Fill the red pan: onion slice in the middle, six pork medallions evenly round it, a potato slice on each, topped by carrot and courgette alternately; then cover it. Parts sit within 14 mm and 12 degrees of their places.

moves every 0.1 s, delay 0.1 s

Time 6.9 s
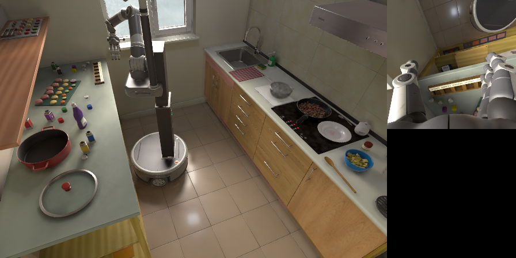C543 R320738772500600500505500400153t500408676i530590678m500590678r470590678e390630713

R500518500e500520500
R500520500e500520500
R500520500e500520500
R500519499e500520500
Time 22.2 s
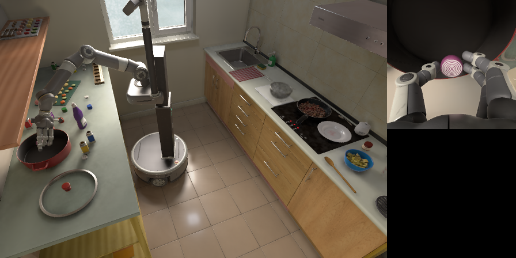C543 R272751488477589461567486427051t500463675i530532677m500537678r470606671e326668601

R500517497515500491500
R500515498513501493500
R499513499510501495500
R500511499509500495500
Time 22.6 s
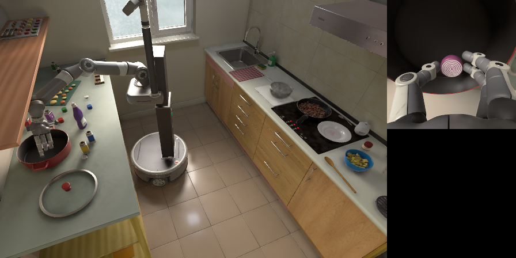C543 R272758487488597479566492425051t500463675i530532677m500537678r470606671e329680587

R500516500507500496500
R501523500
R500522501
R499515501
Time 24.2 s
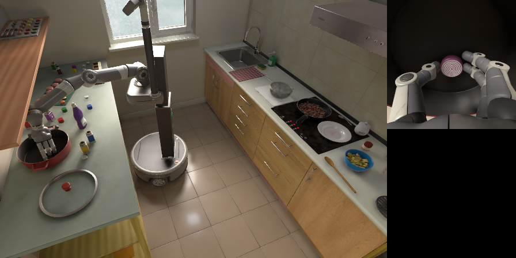C543 R271770489493599488565495424051t500463675i530532677m500537678r470606671e331692580

Rt500502500m500497500r500502498
Rt500501500m500499500r500501500
Rt500498500i500502500m500501500
Rt500497500i500503500m500503500r500502499
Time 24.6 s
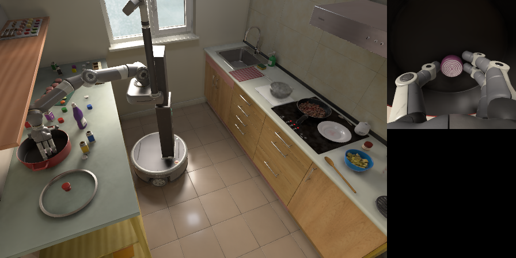C543 R272770489493599488565495424052t500463676i530532677m500538678r470605673e331692580

Rt500496500i500505500m500504500
Rt500496500i500504500m500504500r500499501
Ri500506500m500501500r500507495
Rt500497500r500509493
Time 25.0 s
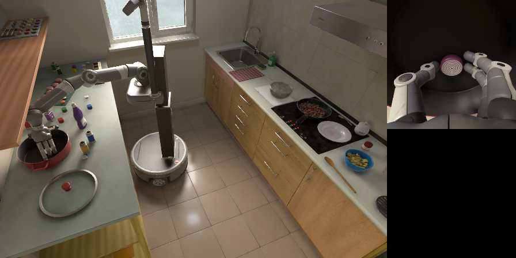C543 R272770489493599488565495424059t500459676i530536677m500541678r470607671e331692580

Ri500504501r500514489
hold
R500496500r500510492
R500488500499500501500r500505496
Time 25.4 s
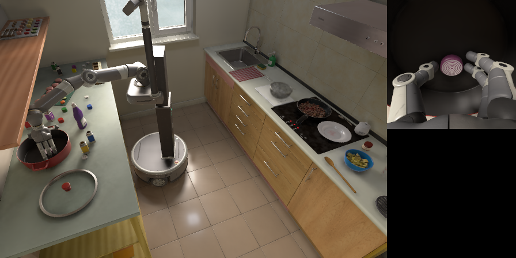C543 R272770489493599488565495424061t500457676i530541678m500541678r470615666e331692580

R500480501498500505500r500505496
R501475501497501510500r500505496e497463520
R502474502496501513500r500505496
R501477506495505513500r500505495
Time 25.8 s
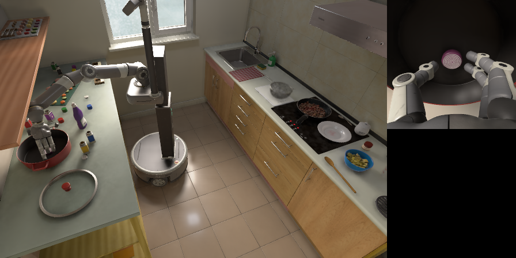C543 R271763489485598486565498424062t500457676i530542678m500541678r470619662e330683585

R500481513493510512500
R498482522491515510500r500504496
R496481535488520506500r500503497
R494481545487524502500t500497500i500502500m500503500r500503497
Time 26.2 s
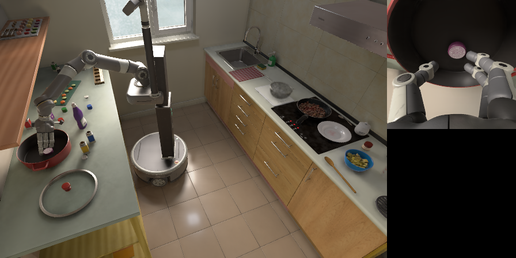C543 R271752496463590479550500413062t500457676i530542678m500541678r470620661e334658600

R492483550487526497500
R491486550487526495500r500503497
R490488550488526494500r500503497e509476535
R489489550488525494500i500501500r500506495
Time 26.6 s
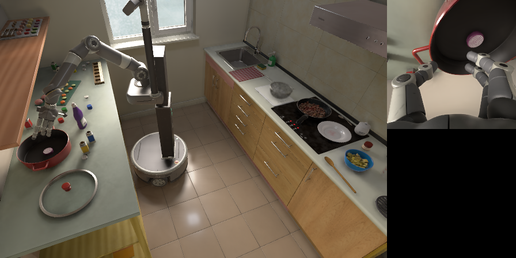C543 R267746515457587476518482403066t500454676i530543678m500544678r470619662e338646613

R487491549487525493500r500507494
R485495550487525493500r500508493
R484498550488525493500r500503497
R482500549488525492500
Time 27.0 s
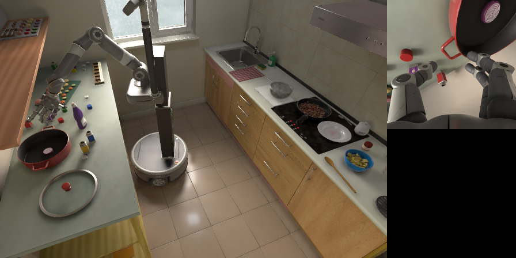C543 R262742537456586476478463410067t500454675i530544678m500544678r470624658e343638627

R480502547488525492500
R478505547488525492500
R476506546488525492500
R474507545488525492500e492505522
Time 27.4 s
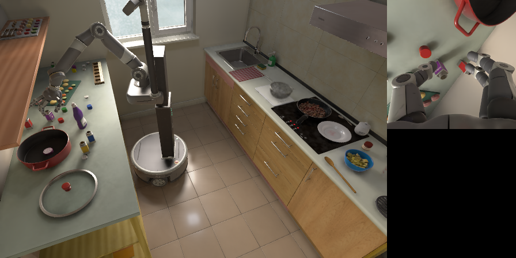C543 R253743559457587476442453434067t500454676i530544678m500544678r470624657e345635636

R471507543488524493500e489508521
R469508542488524493500e488510519
R468508540488525493500e486512516
R467510539488525492500
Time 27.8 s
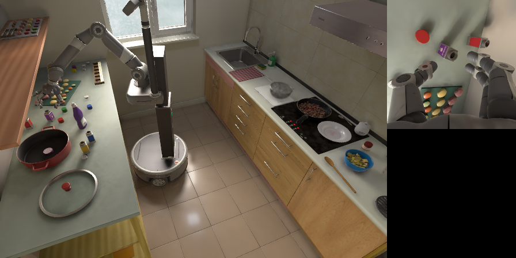C543 R241746578458587476418452470067t500454676i530544678m500544678r470625657e340638646

R465510537488525493500
R463509536488525494500
R462508535488525494500
R462508534488525494500
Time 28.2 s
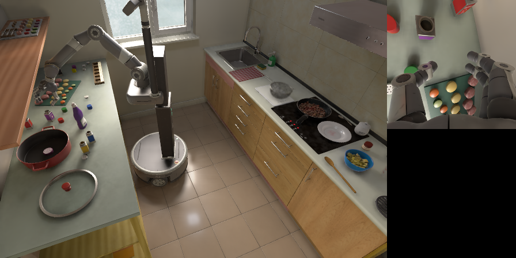C543 R225750595458588476409460514067t500454676i530544678m500544678r470625657e333645652

R460508533488525494500
R460508531487525495500
R459508530487525495500
R459508530488524495500
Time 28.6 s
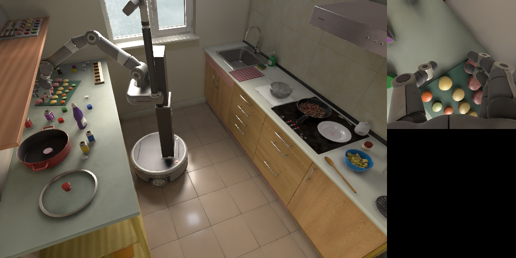C543 R208754609458587475419476554067t500454676i530544678m500544678r470625657e324656655

R461508527490521494500
R468508522494515492500
R480508513499507491500
R490508505502501491500
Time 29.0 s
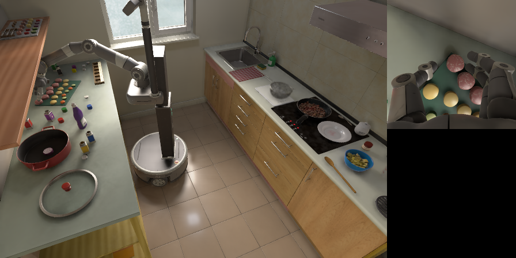C543 R191757622460588475439494579067t500454676i530544678m500544678r470625657e314673654

R495510501503500492500
R498513500502500494500
R499510500501500497500
R500503501501500499500
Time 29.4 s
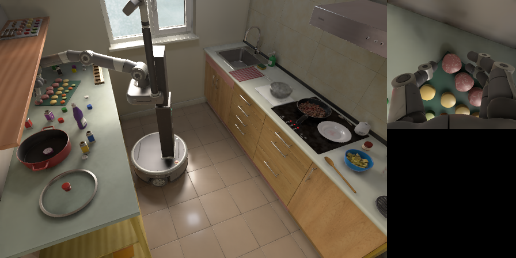C543 R189762623472593478439500579067t500454676i530544678m500544678r470625657e307690647

hold
hold
R500504501
R500508501
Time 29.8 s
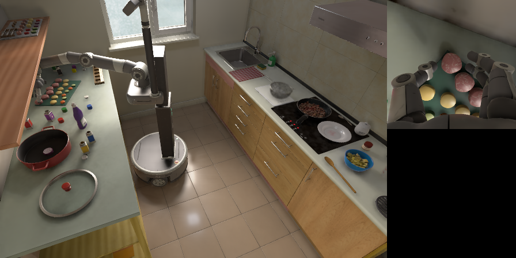C543 R189763623472594479439500579067t500454676i530544678m500544678r470625657e306692646

R500511501
R500512500
R500510500
R500507500
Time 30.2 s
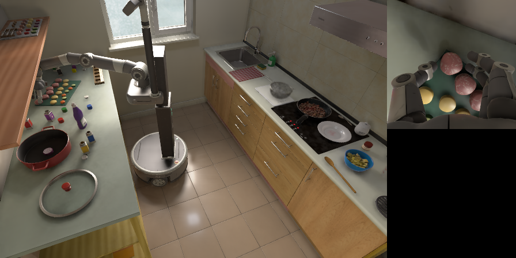C543 R189768623472594479439500579067t500454676i530544678m500544678r470625657e306693646

hold
hold
hold
Rt500508500i500491500m500492500
Rt500501500i500499500m500499500
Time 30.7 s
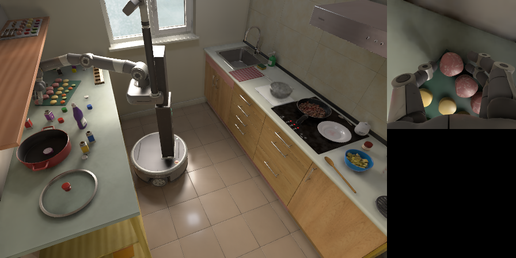C543 R189770623472594479439500579067t500454676i530544678m500544678r470625657e306694646

Rt500504500i500497500m500497500r500496503
Rt500505500i500495500m500495500r500501500
Rt500505500i500495500m500495500r500501499
Rt500505500i500495500m500495500
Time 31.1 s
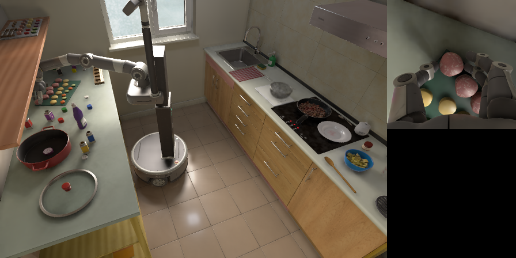C543 R189770623472594479439500579058t500458676i530539678m500540678r470622659e306694646

Rt500500501i500499500m500499500
Rt500502499i500498499m500497499r500499502
Rt500504499i500497499m500496499r500494505
Rr500493506
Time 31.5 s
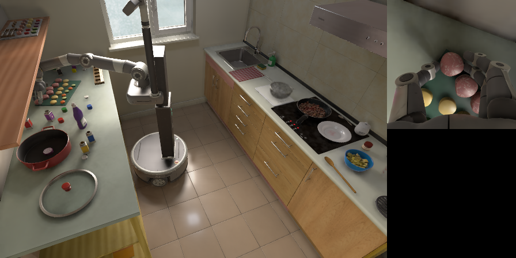C543 R189770623472594479439500579053t500461676i530534678m500537678r470625657e306694646

Rt500505499i500497499m500495499r500491508
Ri500498500r500495503
Rr500497502
R500497500i500499500r500496502
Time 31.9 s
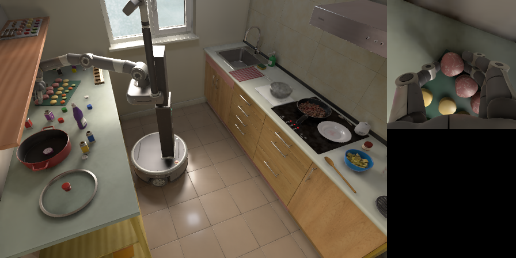C543 R189770623472594479439500579052t500462675i530532677m500537678r470612667e306694646

R500492500m500494499r500493504
R500486500
R502483500r500493504
R506484499500501501500r500494503
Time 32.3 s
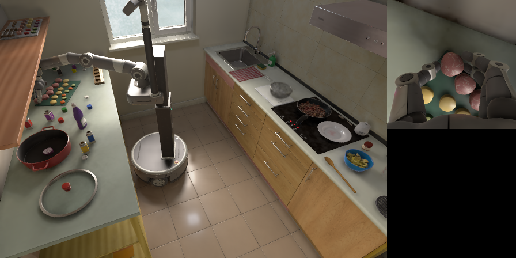C543 R189765623472594479439500579051t500462675i530531677m500537678r470606671e306693646

R510486497499501503500
R514487495498500505500e516456519
R518488494498500506500e519456520
R519488494498500506500
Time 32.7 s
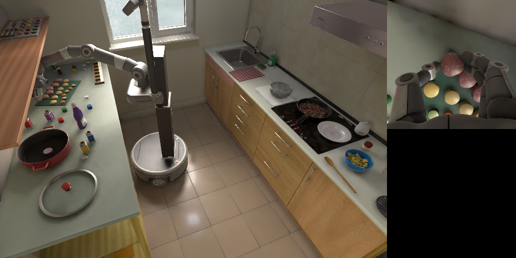C543 R194760622467592477440498580051t500462675i530531677m500536678r470601673e311678651

R523487492497500507500
R527486490496500508500
R530485490497500509500
R534484485496500508500
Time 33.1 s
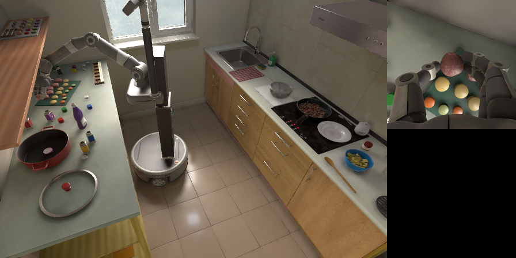C543 R204754618456586474441494580051t500462675i530531677m500536678r470601673e322660658

R539484478495500507500
R541485472496497506500
R540487467499493504500
R536491465502488502500
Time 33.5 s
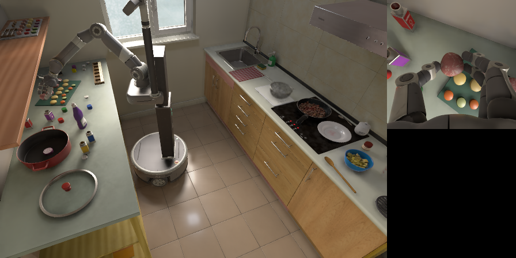C543 R221746607447579468440492579051t500462675i530531677m500536678r470601673e336644660

R533493462505484501500
R530494462505483500500
R529495460505482499500
R527496460505482499500e499501498
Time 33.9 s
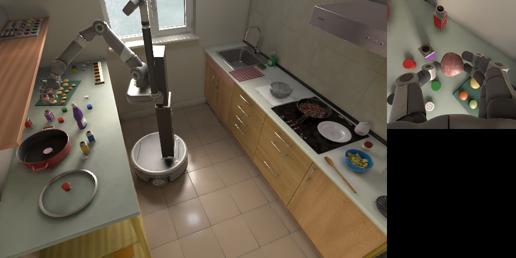C543 R235743590454580462423486563051t500462675i530531677m500536678r470601673e342638657

R526497460504482499500
R525498460503482498500
R524498460503482498500
R524500459502482499500
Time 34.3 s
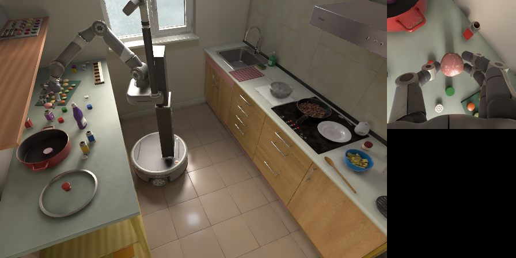C543 R247742572467583456409484538051t500462675i530531677m500536678r470601673e341639656

R524501459501482499500
R523502459501482499500
R522502458500482499500
R522503458500482500500
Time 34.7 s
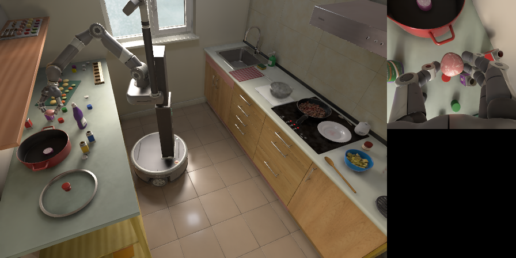C543 R258743554481585451402484511051t500462675i530531677m500536678r470601673e336643652

R521503458499482501500e482517490
R521504458498483500500e480520490
R520506458498483500500e480522487
R520507457497482501500
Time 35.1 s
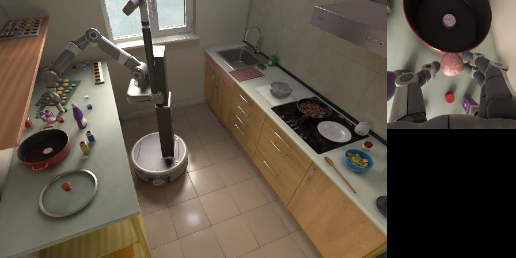C543 R267744535494584446403483484051t500462675i530531677m500536678r470601673e328650647

R520507457496482502500
R520507457495483502500
R519507457495483502500
R519507457496483501500
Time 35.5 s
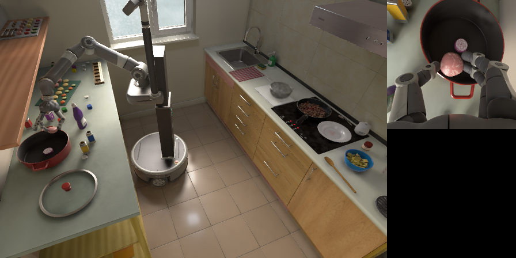C543 R276748515508581442411479459051t500462675i530531677m500536678r470601673e320661638

R519507456496483501500
R519505456497483501500
R520504457500483501500
R516501464504485500500
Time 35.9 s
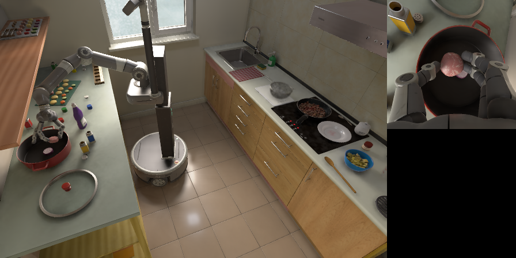C543 R286751494524579444427477435051t500462675i530531677m500536678r470601673e315676618

R511497475508488499500
R507495485511491498500
R505494490511494498500
R504495493509496499500
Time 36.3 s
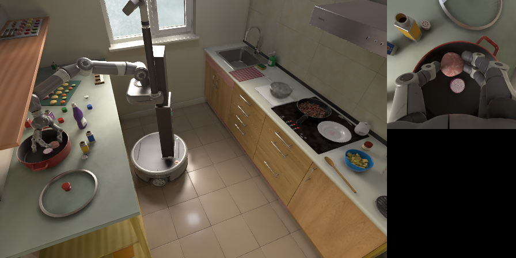C543 R290750486534585459437487423051t500462675i530531677m500536678r470601673e320683600

R502496497506497499500
R501498500504498499500
hold
R500501500
